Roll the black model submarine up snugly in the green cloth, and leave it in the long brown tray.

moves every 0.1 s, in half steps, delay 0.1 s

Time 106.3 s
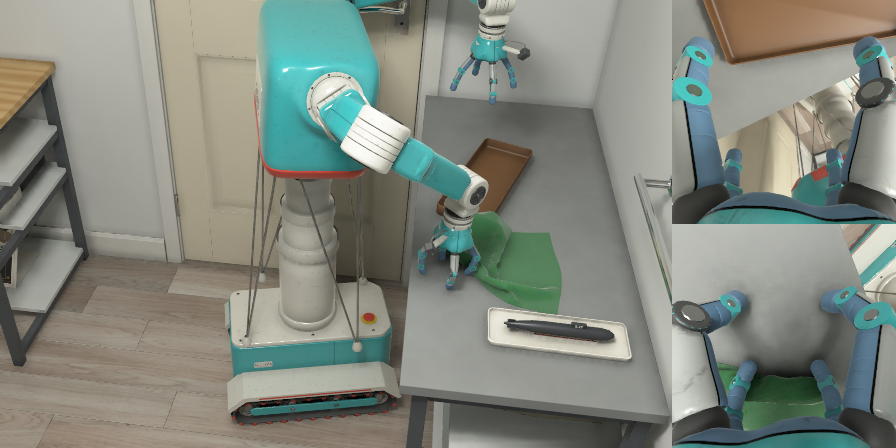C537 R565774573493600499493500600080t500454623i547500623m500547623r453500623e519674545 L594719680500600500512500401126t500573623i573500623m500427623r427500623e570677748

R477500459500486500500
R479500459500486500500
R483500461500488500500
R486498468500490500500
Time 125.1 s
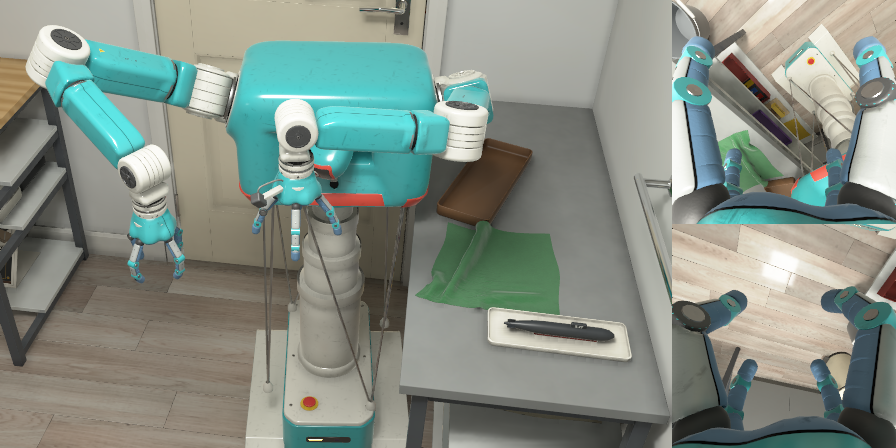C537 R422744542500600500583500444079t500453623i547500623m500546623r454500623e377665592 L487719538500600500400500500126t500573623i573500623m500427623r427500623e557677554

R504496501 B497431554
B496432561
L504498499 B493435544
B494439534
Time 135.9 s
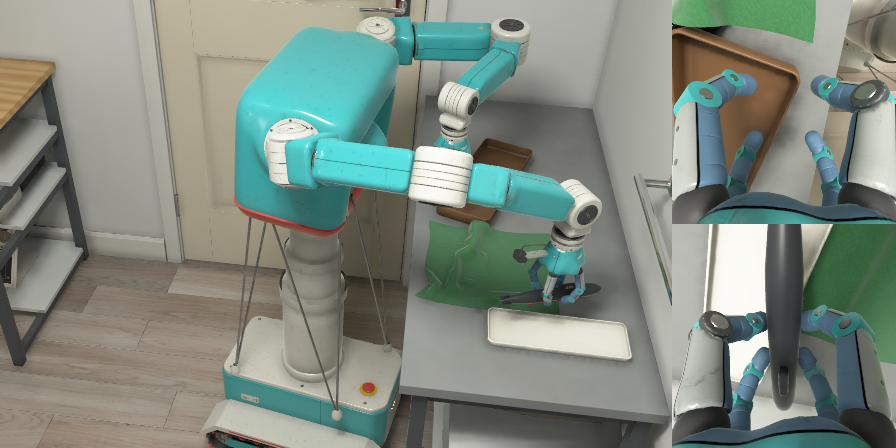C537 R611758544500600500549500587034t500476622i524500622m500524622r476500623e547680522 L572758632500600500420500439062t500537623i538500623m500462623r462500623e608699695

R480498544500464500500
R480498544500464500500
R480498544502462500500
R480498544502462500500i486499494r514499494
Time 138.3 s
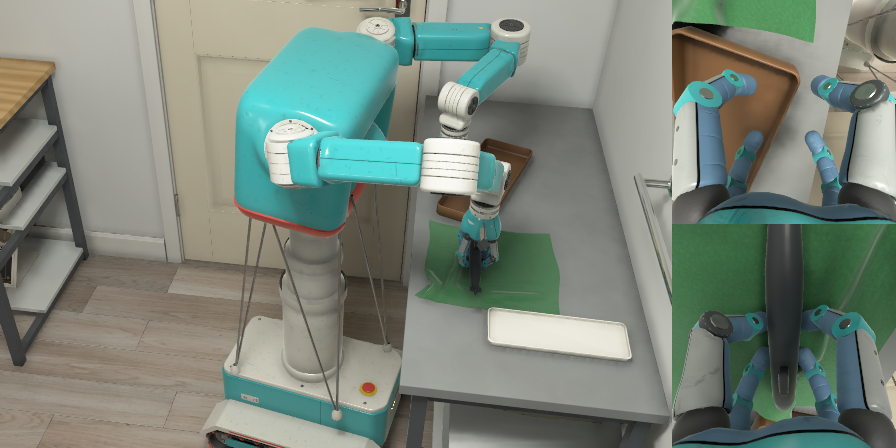C537 R581772583500600500439500579034t500476622i524500623m500524622r476500623e551680529 L572758632500600500420500440062t500537623i538500623m500462623r462500623e609699694

Ri485498494m501487495r514498494
R498498500i485498494m501487495r514498494
Ri486498494m501487495r514498494
Ri486498494m501487495r514498494
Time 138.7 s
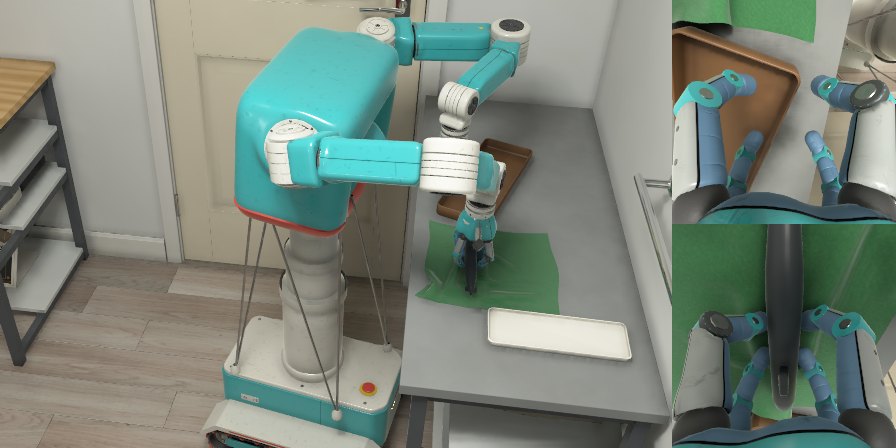C537 R580772583500600500439500579034t500476622i524500623m500524622r476500623e551680529 L572758632500600500420500439062t500537623i538500623m500462623r462500623e609699695

Ri486498494m501487495r514498494
R499498506i486498494m501487495r514498494
R500502514i486498494m501487495r514498494
R500502514i486498494m501487495r514498494
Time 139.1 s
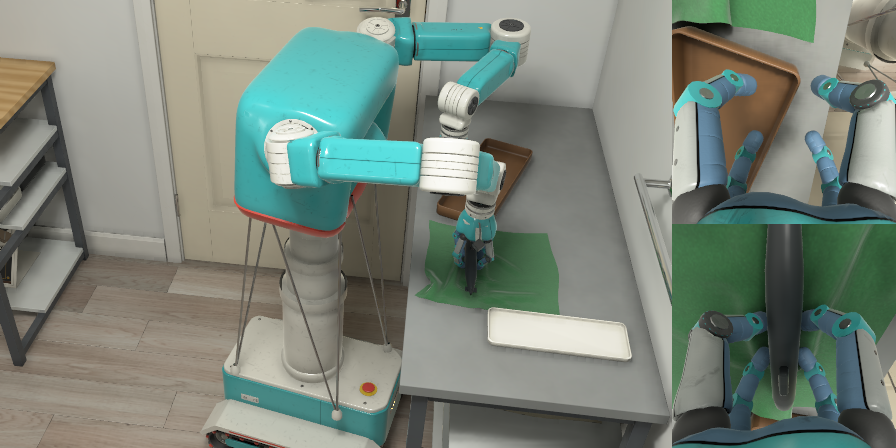C537 R580772583500600500439500579034t500476622i524500623m500524622r476500623e551680530 L572758632500600500420500439062t500537623i538500623m500462623r462500623e609699695

Rt500511496i483500493m500484493r516500493
hold
hold
Rt500510496i484500494m500485494r515500494
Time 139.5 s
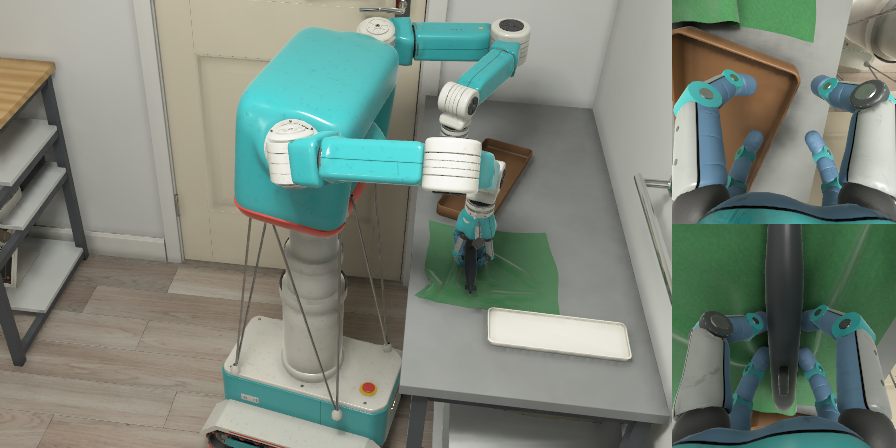C537 R580773585500600500439500579034t500476623i524500623m500524622r476500623e552680531 L572758632500600500420500439062t500537623i538500623m500462623r462500623e609699695

Rt500503498i493500497m500494497r506500497
Rt500492500i506500500m500506500r494500500
Rt500487501i513500501m500513501r487500501
Rt500487501i514500501m500514501r486500501
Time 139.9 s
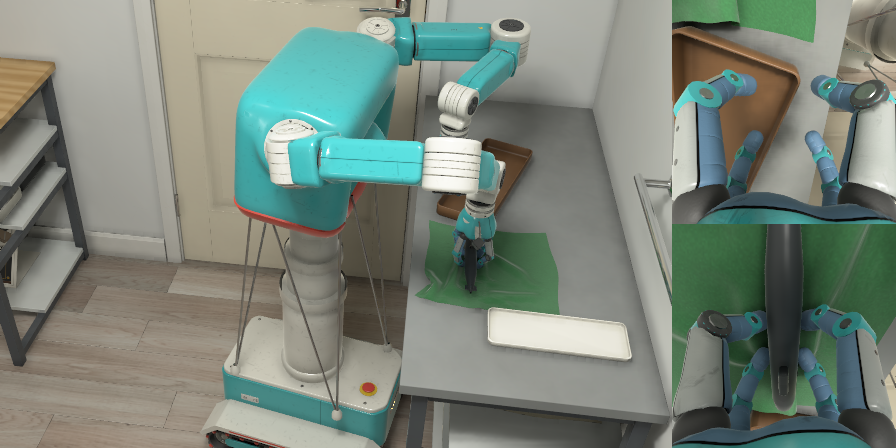C537 R580773585500600500439500579037t500474622i525500623m500525622r475500622e552680531 L572758632500600500420500439062t500537623i538500623m500462623r462500623e609699695

Ri510500500
Rt500497500i504500500m500504500r496500500
hold
R498494500m500501500
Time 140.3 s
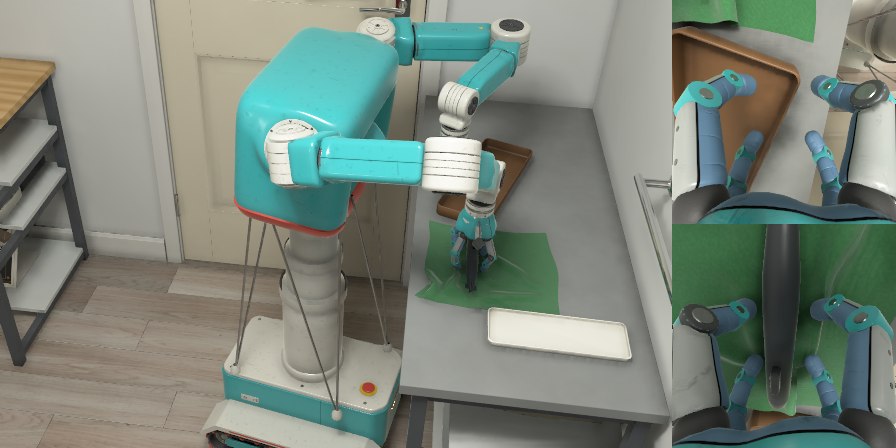C537 R580773585500600500439500579062t500462623i537500623m500537623r462500623e552680531 L572758633500600500420500439062t500537623i538500623m500462623r462500623e609699695

R498476500
R498456500 L498498498
R493444493 L497498492
R478448481 L495502477
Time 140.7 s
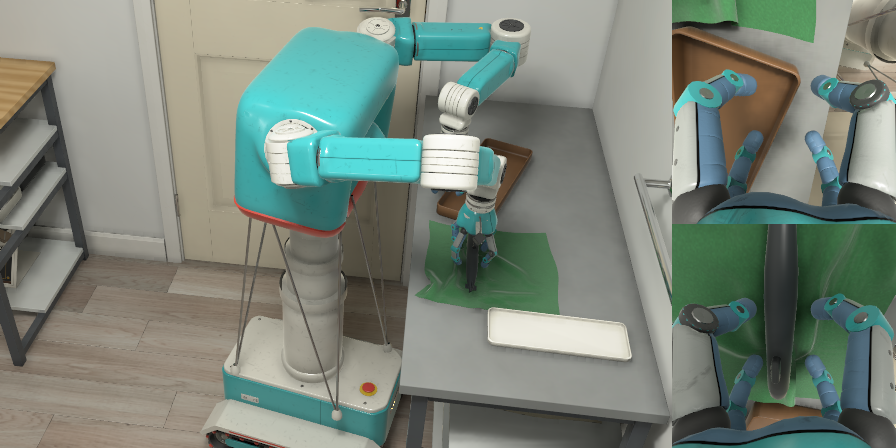C537 R580767585500600500439500579063t500462623i538500623m500538623r462500623e550676529 L572758632500600500420500439062t500537623i538500623m500462623r462500623e608699694

R455466457 L493506451
R440486439 L494508430
R433494430e440482439 L492508424
R436496437 L492508430
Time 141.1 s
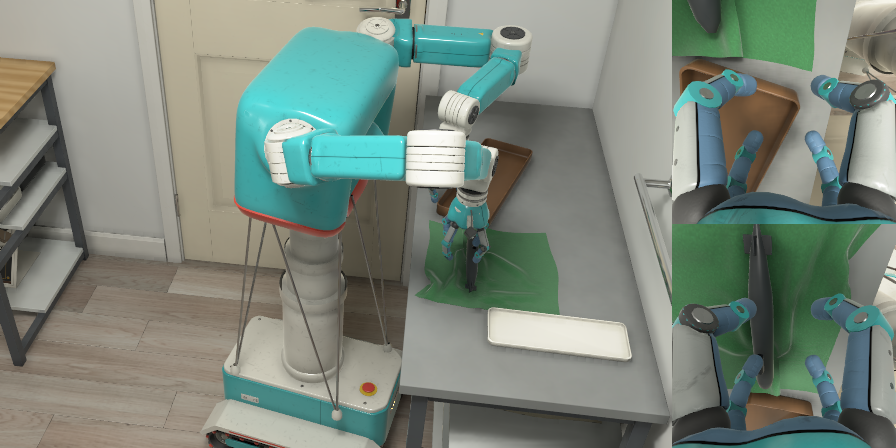C537 R572761576500600500439500579063t500462623i538500623m500538623r462500623e542672521 L571760623500600500420500439062t500537623i538500623m500462623r462500623e608700685

R452496455 L493506447
R468496471 L495502465
R486496486 L498500486
L498498498498500500500
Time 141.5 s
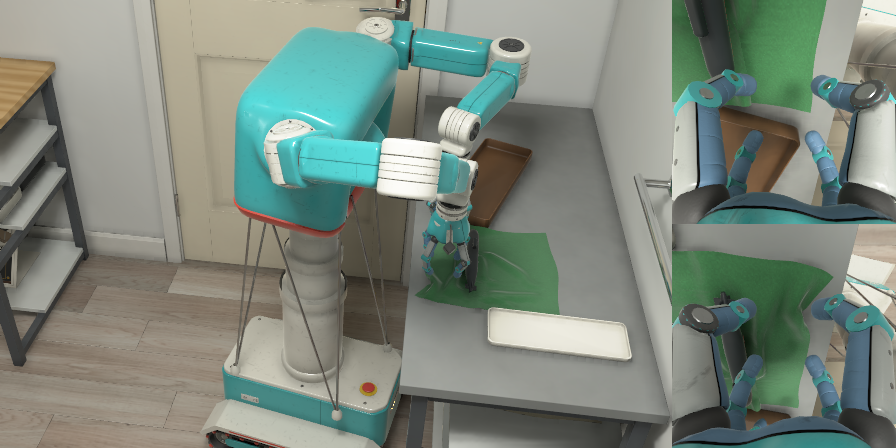C537 R561761565500600500439500579063t500462623i538500623m500538623r462500623e531670511 L569761610500600500420500439062t500538623i538500623m500462623r462500623e605702673

hold
hold
R505514505 L498514498
R509530507 L498530498500498500500
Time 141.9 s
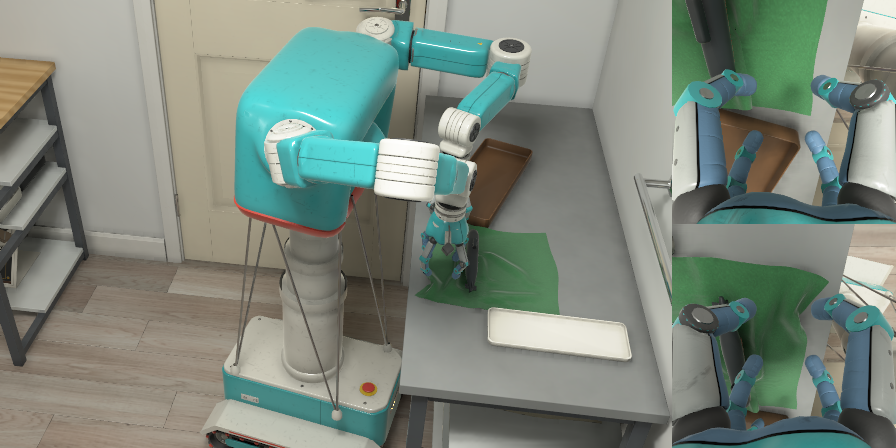C537 R562761565500600500439500579063t500462623i538500623m500538623r462500623e532671511 L570762610500600500420500439062t500538623i538500623m500462623r462500623e605703673

R507546505 L498546498
R504552503 L498550500
R500546500 L496544499
R498530502e517516510 L500530500
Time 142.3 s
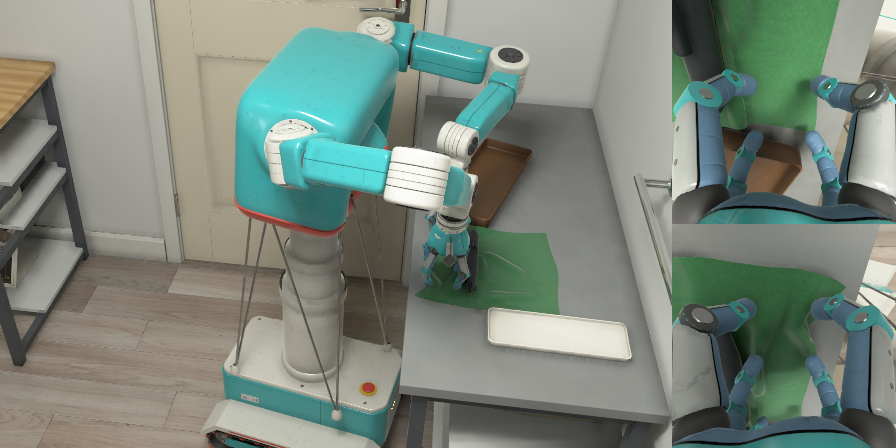C537 R563770566500600500439500579063t500462623i538500623m500538623r462500623e536676513 L569771610500600500421500439062t500538623i538500623m500462623r462500623e604708673

R498522502e511510506 L498522502
R498518500 L498520502
R498522500 L498522502
R498528500t500501500 L498528502
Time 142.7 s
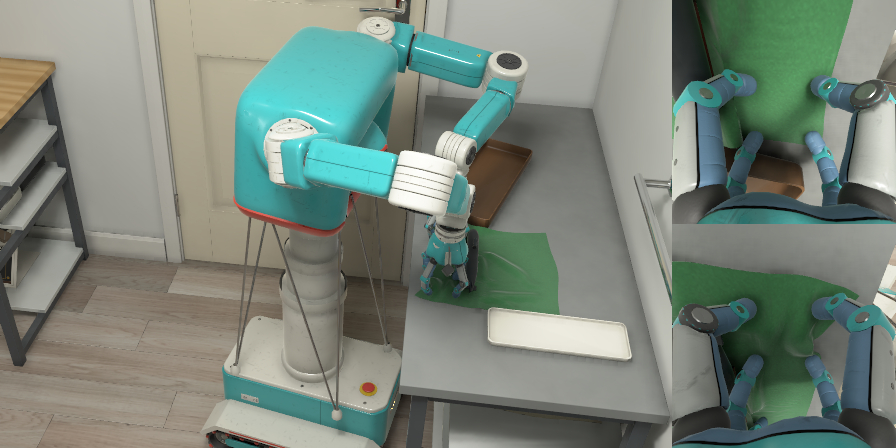C537 R563775566501600500439501579063t500462623i538500623m500538623r463500623e539678514 L570775610501600499421500439062t500537623i538500623m500462623r462500623e604710672

R498530500m500500501 L498530502
Ri499500501m500499501
Rt500503500i496500501m500496501r503500501 Li500500501
Rt500507499i491500499m500491499r509500499 Lt500498500i496500500m500504500r503500501
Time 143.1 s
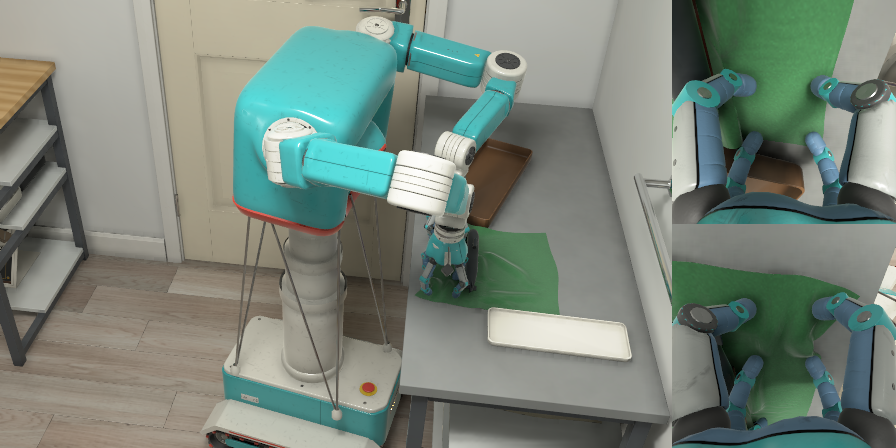C537 R563775566501600499439501579063t500462623i538500622m500538622r463500622e539679514 L570775610501600499421500439062t500537622i538500622m500462622r462500622e604711672

Rt500513497i482500496m500482496r517500496 Lt500492499i488500498m500512498r512500499
R498526498t500525492i466500488m500466488r533500488 L498526502t500480494i471500490m500529490r529500491
R498522498t500536483i452500474m500454474r546500474 Lt500467486i456500477m500545477r544500478
R496520499t500538481i463500475m500453471r535500476 L502522502t500463481i459500473m500544472r547500471
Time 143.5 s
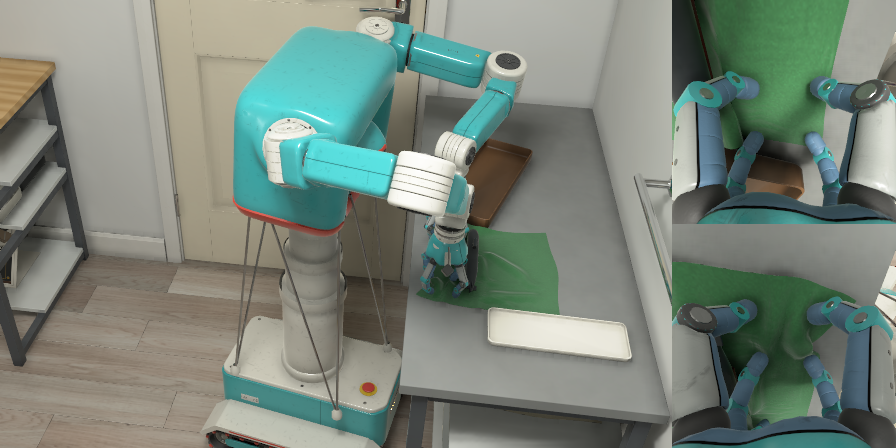C537 R564775566502600499439502579043t500468621i517500616m500524619r484500616e539679514 L569776609499600499421498439041t500532621i520500618m500478618r475500619e604712672

Rt500530484i479500487m500474483r521500487 Lt500468483i475500484m500526483r528500481
Rt500517492i478500489m500476485r516500492 Lt500482492i478500488m500523487r521500489
Rt500517492i477500487m500476484r517500492 Lt500491498i477500487m500525486r521500488
Rt500519489i475500482m500473479r519500487 Lt500489495i475500483m500527482r523500484
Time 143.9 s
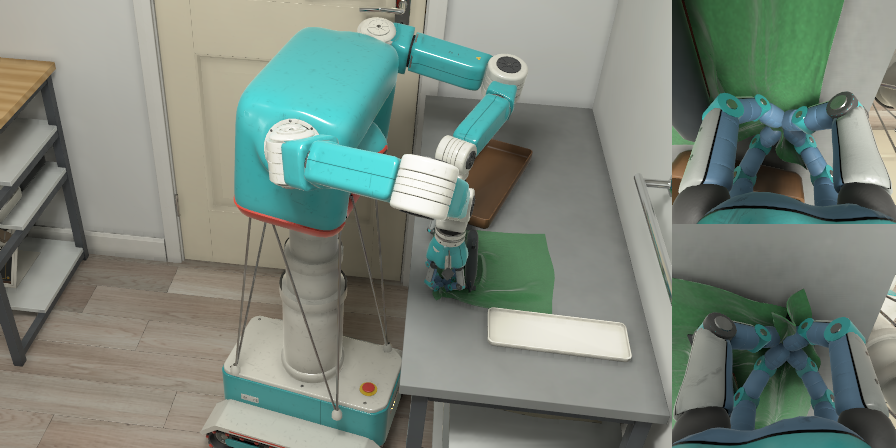C537 R564777566501600499439501579007t500488615i508500613m500509615r497500610e539680514 L569778609500600499421499439001t500505611i508500612m500491613r494500612e604712672

R496510501500500502500t500521487i474500479m500472476r520500485 Lt500487492i473500479m500529478r525500480
Rt500522485i473500477m500471474r521500482 Lt500486490i472500477m500530476r526500478
Ri472500476m500471474 Lt500485489i472500476m500531475r527500477
Rt500522484i471500475m500471474r522500481 Li471500475m500531474r527500476
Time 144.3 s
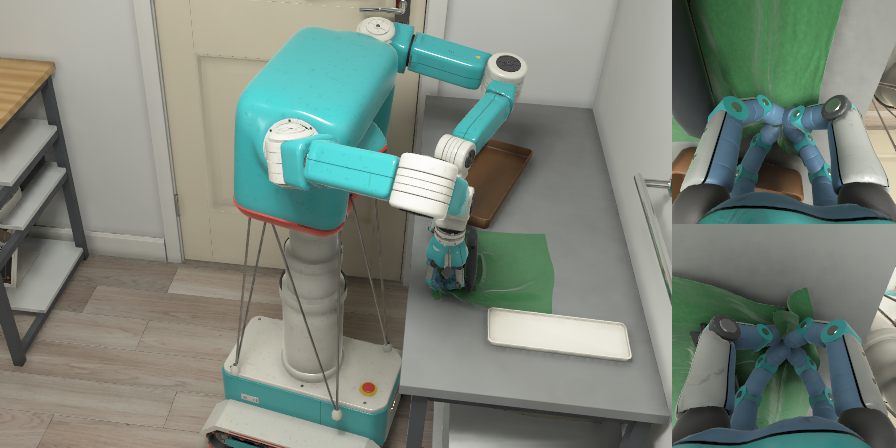C537 R564776566501600499439502579006t500489617i509500616m500508616r498500613e539679514 L569777609500600499421500439001t500505614i507500615m500491616r494500615e604712672

Rt500523484 Lt500484488r528500475
Rm500471473 Li471500474m500532473
Rt500523483i470500474r522500480
Lt500483487i470500473r528500474
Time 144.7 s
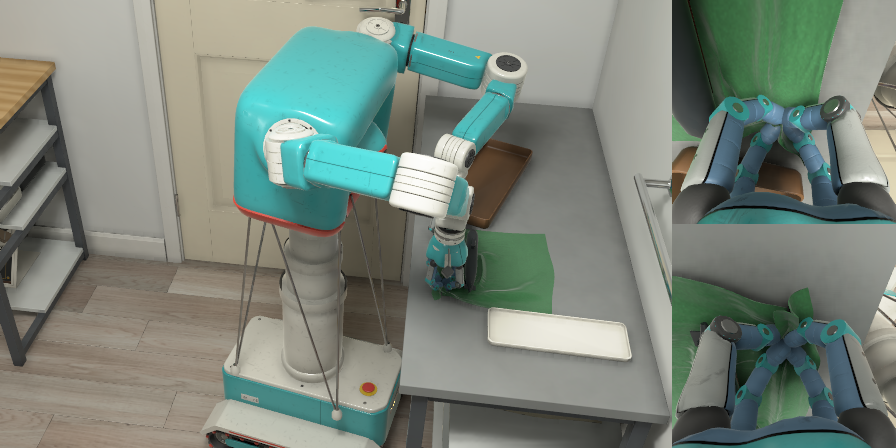C537 R564776566501600499439502579006t500489618i509500616m500508617r498500613e539679514 L569777609500600499421500439001t500505615i507500616m500491616r494500616e604712672

Rm500470472
Lm500533472
Lr529500473
Lt500483486
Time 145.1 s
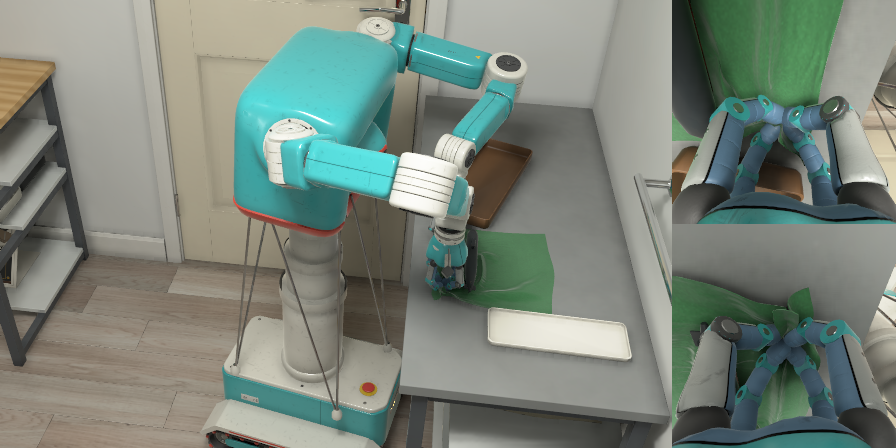C537 R564776566501600499439502579006t500489618i509500616m500508617r499500613e539679514 L569777609500600499421500439001t500505615i507500616m500490617r494500616e604711672

Ri470500473 Lm500533471
hold
hold
Rt500523483r522500480
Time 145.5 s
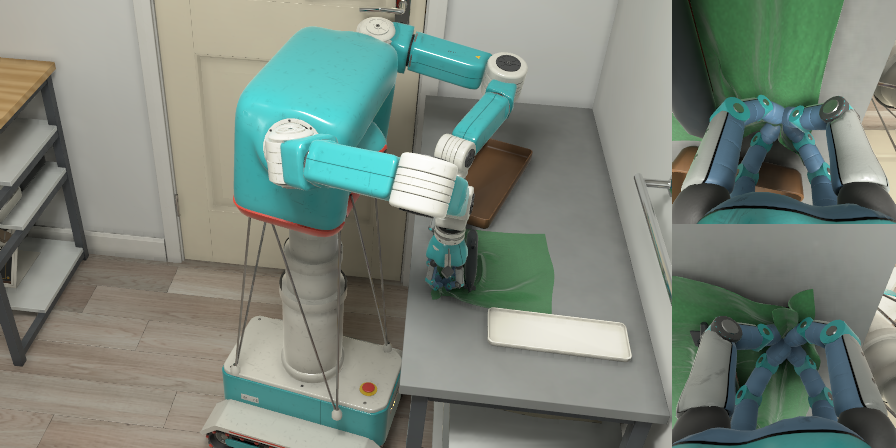C537 R564776566501600499439502579006t500489618i509500617m500508617r499500613e539679514 L569777609500600499421500439001t500505616i507500616m500491617r494500616e604711672

hold
hold
Ri469500472
hold
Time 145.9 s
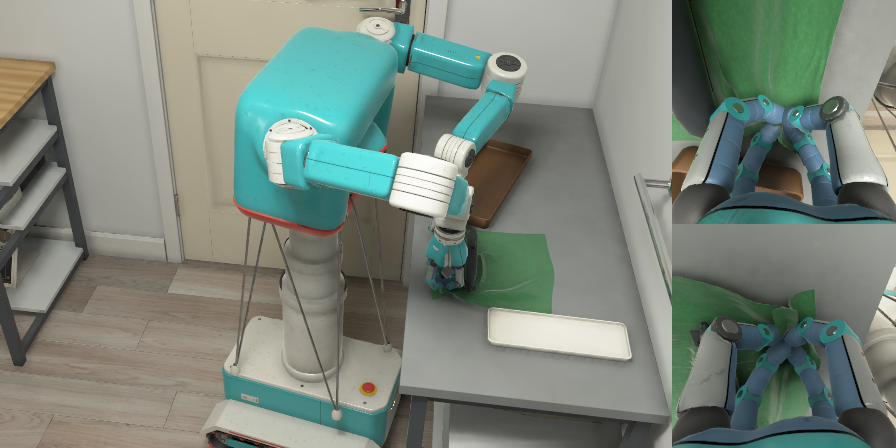C537 R564776566501600499439502579006t500489618i509500617m500508617r499500613e539679514 L569777609500600499421500439001t500505616i507500616m500491617r494500616e604711672

hold
Rm500469471
Rt500524482r522500479
hold
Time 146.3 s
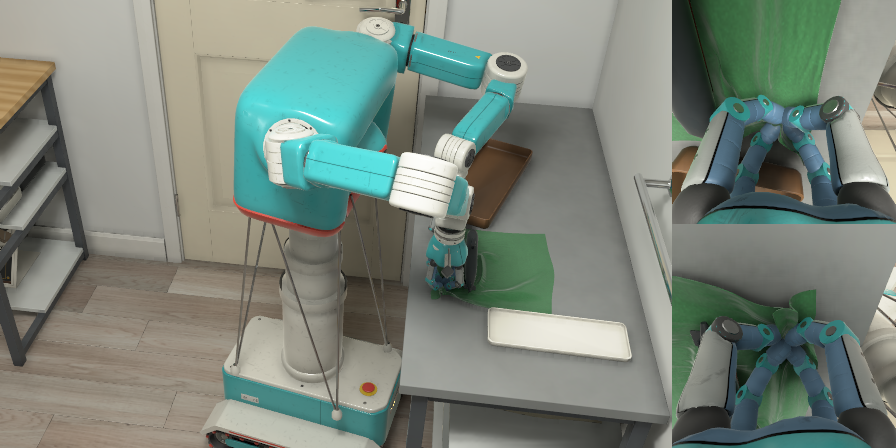C537 R564776566501600499439502580005t500489618i509500617m500507617r499500613e539679514 L569777609500600499421500439001t500505616i507500616m500491617r494500616e604711672

hold
Rr523500479
hold
R498508500i469500471 L502506502
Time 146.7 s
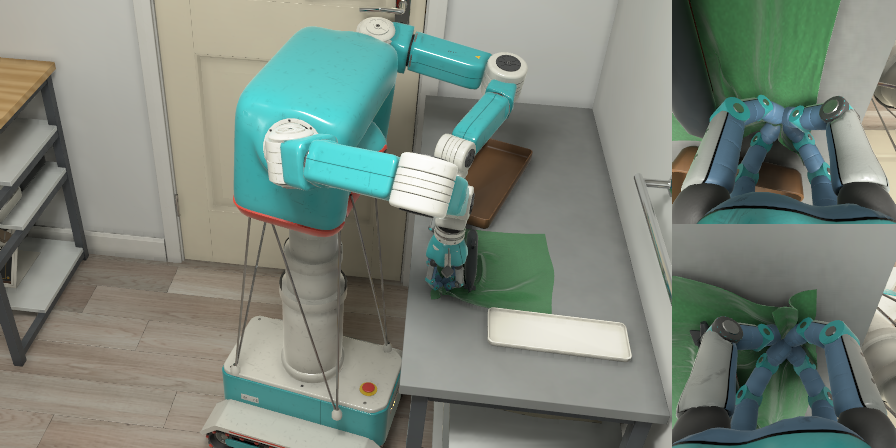C537 R564776566501600499439502580005t500489618i509500617m500507617r499500613e539679514 L569777609500600499421500439001t500505616i507500616m500491617r494500616e604711672

R500490500 L504490503
R506468499502500502500 L508468499502502498500i470500472
R516442498t500525480m500469470r523500477 L517440494502502498500t500482486i469500471m500534470r530500472
R531434494502500500500i467500469 L529432492t500482485i469500470m500534469r530500471
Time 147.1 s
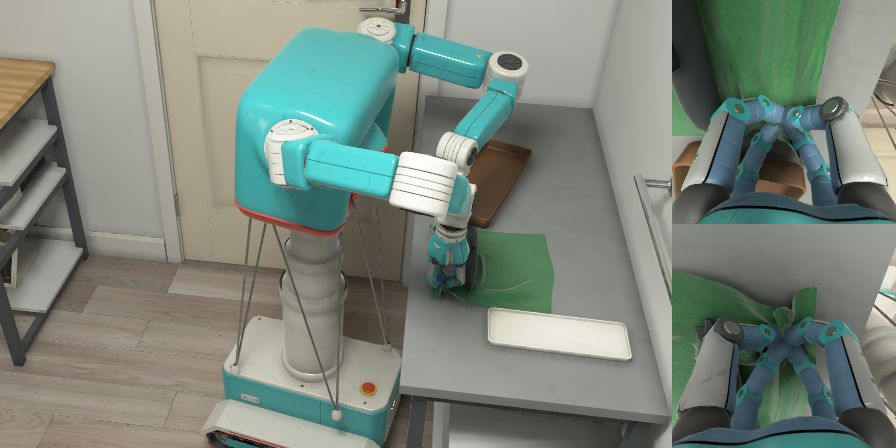C537 R565772566500600500439500579005t500489619i509500618m500508618r499500614e537676513 L571772609501600500421501439001t500505616i507500617m500491618r494500617e604707672

R554448491 L550446489
R571472486e510494514 L569470485t500481484i468500469r531500470
R575494484r524500477 L579492485
R573510486 L579510487m500535468
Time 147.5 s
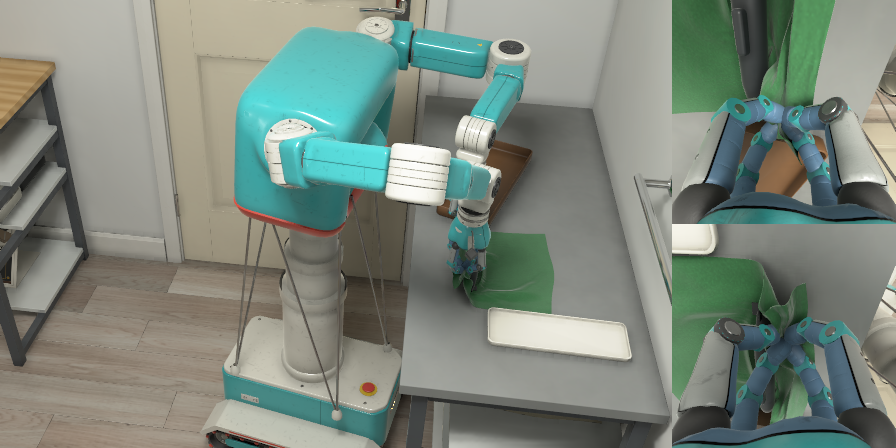C537 R577763564500600501439499579005t500490619i509500618m500508618r499500614e538674515 L583763606501600501421501439001t500505617i507500618m500491618r494500617e605703675

R564524489i467500468 L572522488i468500468r531500469
R554528491 L564528491m500535467
R539528495m500468469 L545528494t500480483
R525522497 L525522497
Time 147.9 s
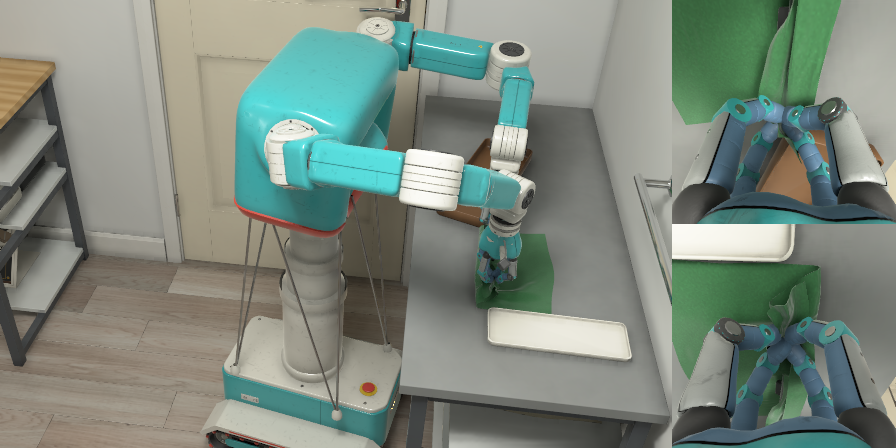C537 R590768562499600501439499579005t500489619i509500618m500508618r499500614e544681519 L598768604500600501421501439001t500505617i507500618m500491618r494500618e605706675

Rt500525480 L508510499
R500502500 L502502500
hold
hold
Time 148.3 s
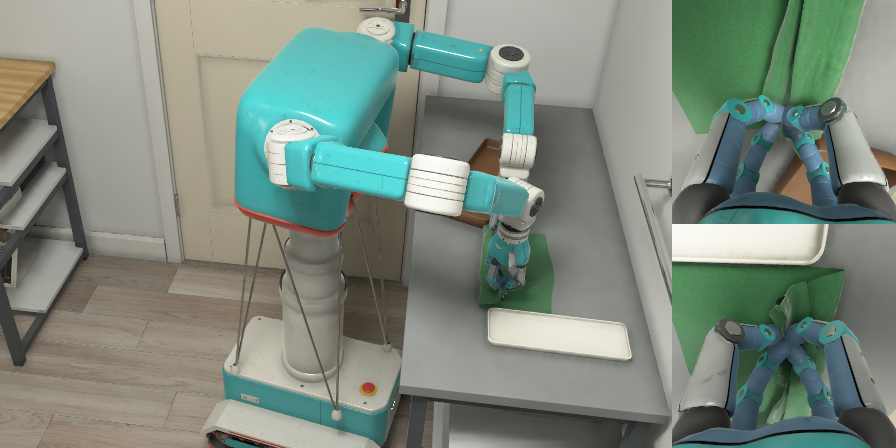C537 R593770561500600501439499579004t500490619i509500618m500508618r499500614e545682519 L600770604501600501421501439001t500505617i507500618m500491618r494500618e605707675

hold
hold
R504496501t500524481i467500469m500469470r523500478 L504496501t500481484i468500469m500534468r530500470
R508494499t500513491i479500484m500481485r511500491 L508494499t500493494i481500485m500522484r518500485
R510492499t500490502i507500501m500509502r484500506 L510490497t500516504i509500502m500494501r490500502
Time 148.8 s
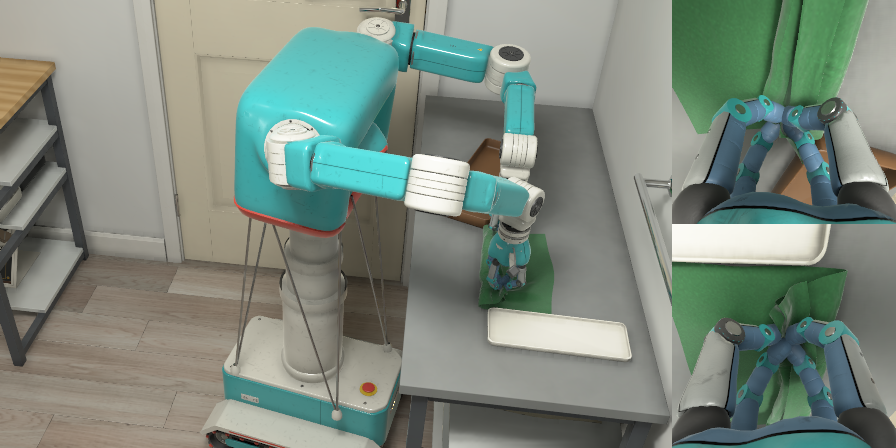C537 R593770561500600501439499579005t500489619i509500618m500508618r499500614e545682519 L601770604501600501421501439001t500505617i507500618m500491618r494500618e605707675

R512484498t500474504i527500504m500528505r465500509 L512484498t500528506i529500505m500474504r470500505
R521468497t500471504i531500505m500532505r460500509 L520470499t500530506i533500505m500470504r466500505
R531458494t500481502i523500503m500523503r473500504 L531458498i525500503m500476503r474500503
R551462485498500500500t500494500i510500501m500510501r489500501 L547462498i511500501m500489501r489500501
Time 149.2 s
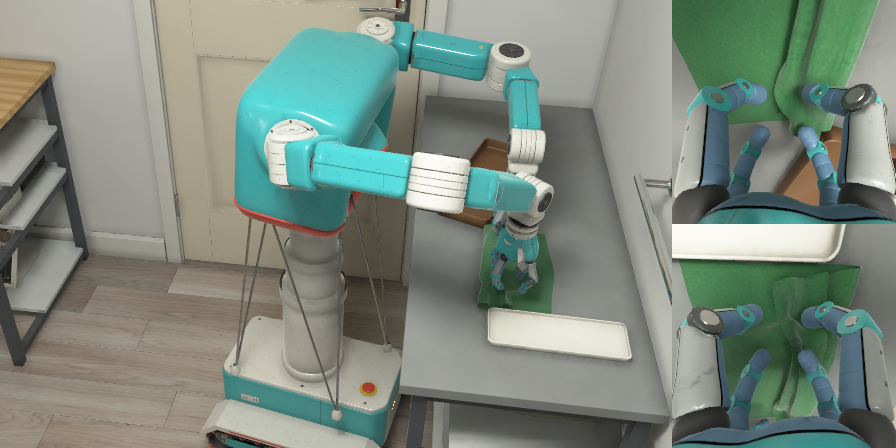C537 R598764560500600501439499579059t500462623i535500623m500535623r465500623e546681521 L606765603501600500421501439056t500535623i535500623m500465623r464500623e605704675

R564476479 L556476502t500503500i503500500m500497500r498500500
R557488482 L550486503
R540494485 L536492501
R521496491 L518494500
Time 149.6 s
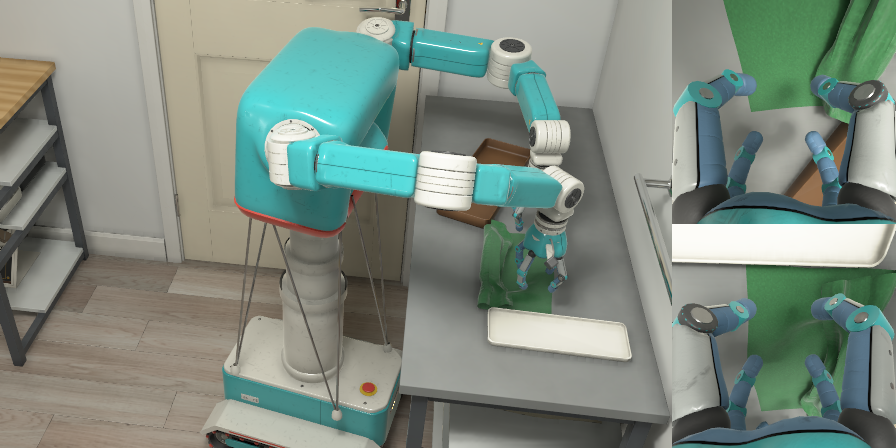C537 R610761556499600500439499579062t500462623i538500623m500538623r462500623e550684525 L617761604500600500421501439062t500537623i538500623m500462623r462500623e605702675

R506496499
L500498502500500500500
hold
R498500500 L498502500
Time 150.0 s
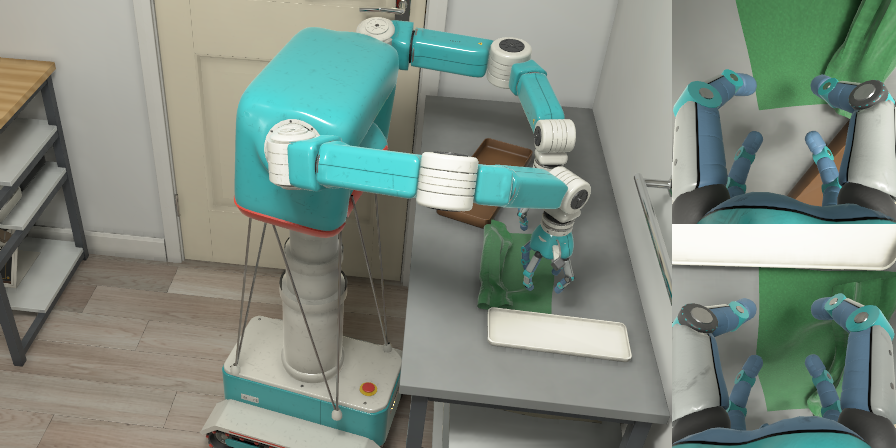C537 R611761556499600500439500579062t500462623i538500623m500538623r462500623e550684525 L618761604500600501420501439062t500538623i538500623m500462623r462500623e605702675

R494512501 L497512494
R487526504498500498500 L498528488498500502500
R489542505 L497544490
R494550501 L499550496
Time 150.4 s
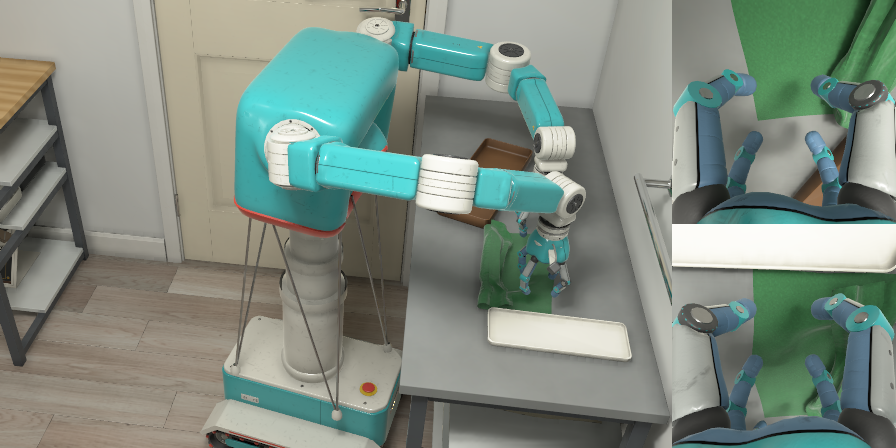C537 R610767557501600499439501579062t500462623i538500623m500538623r462500623e550687525 L617767602499600500421499439062t500538623i538500623m500462623r462500623e605706673

R496542501 L498542500
R498530500 L498530500
R500522500 L498522502
R498520500 L498518502
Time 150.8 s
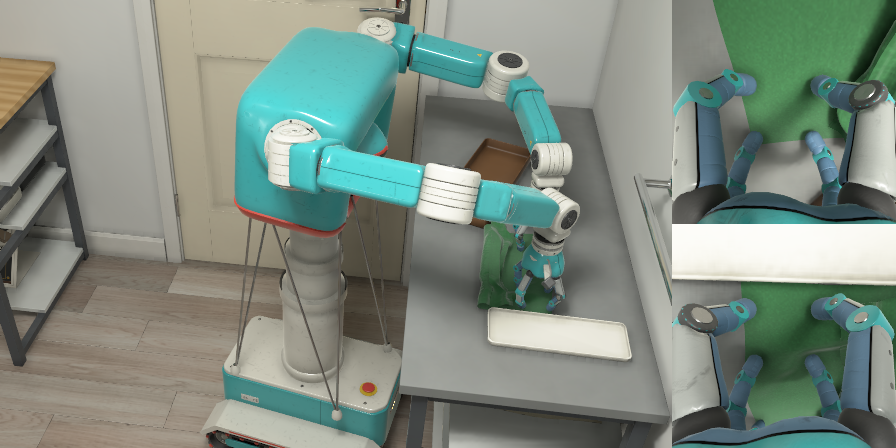C537 R610774557501600499439501579062t500462623i538500623m500538623r462500623e551690525 L617775601500600500420499439062t500538623i538500623m500462623r462500623e604710672

R498522500 L498522502
R498528500 L498528500m500500501r500500501
R498530500 Li499500501
hold
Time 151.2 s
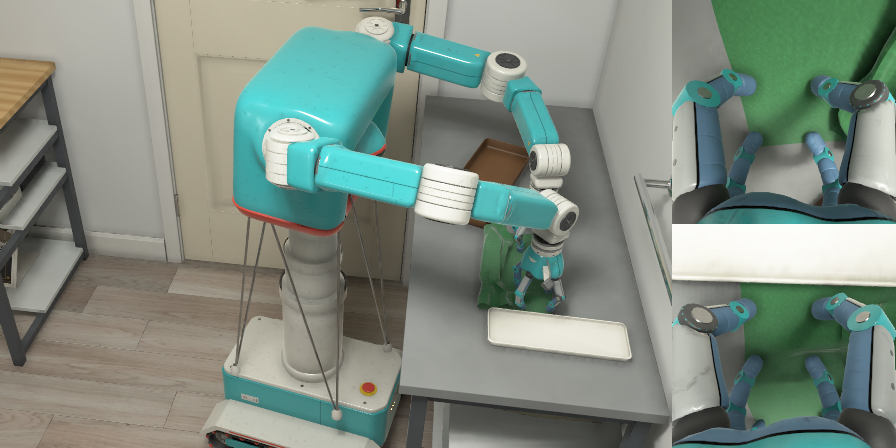C537 R610774557501600500439501579063t500462623i538500622m500538622r462500622e552692525 L617775601501600499420500439062t500538623i538500623m500462622r462500622e604711672

Ri499500501
L498528502
Rt500501500 Lr501500502
Rt500504500i496500501m500497501r504500501 Lt500496500i496500501m500504501r504500501
Rt500505500m500496501 Lt500495500
Li495500500
Rt500505500i500500501 Lt500498500m500505500
Rt500505500m500500501r500500501 Lt500499500r500500501
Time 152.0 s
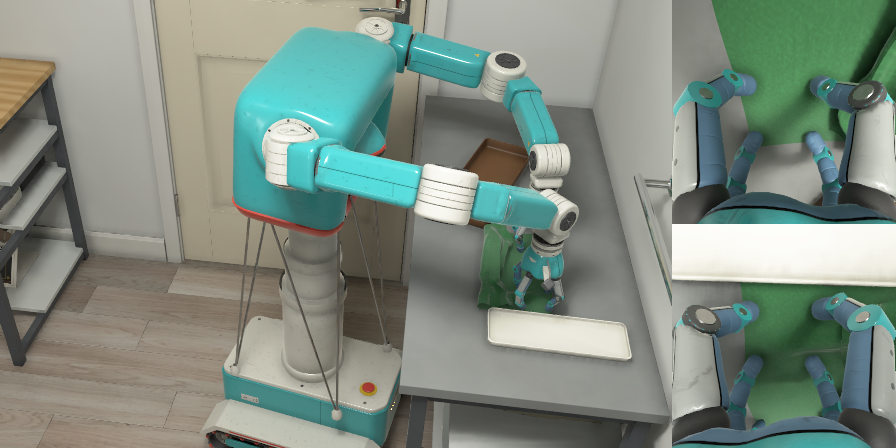C537 R610774557501600500439501579059t500466623i538500623m500538623r462500623e552692525 L617775601501600499420500439061t500537623i538500623m500462623r462500623e604711672

Rt500505500 Lt500493498i491500498m500509498r509500499
Rt500501499i499500500r501500500 Lt500478492i470500489m500530489r530500490
Rt500516495i478500494m500479494r522500494 Lt500466484i454500475m500546475r545500476
Rt500529487i460500482m500460482r540500482 Lt500468482i452500469m500543471r549500469
Rt500534480i451500469m500450469r549500469 Lt500479489i471500481m500526483r538500476
